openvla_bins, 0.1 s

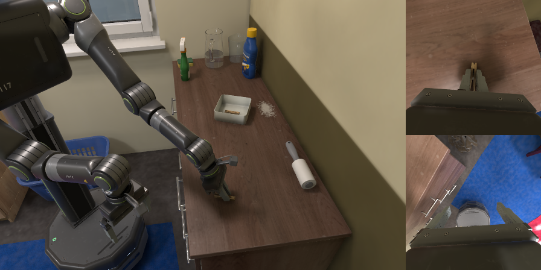R -198 242 752, 4 76 65, -61 53 -58, 110. L 81 206 929, 44 75 50, -26 64 -72, 12. Camera 785, -4 -75 -66

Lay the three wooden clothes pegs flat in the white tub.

128 128 128 128 128 128 255 128 121 124 128 128 128 0
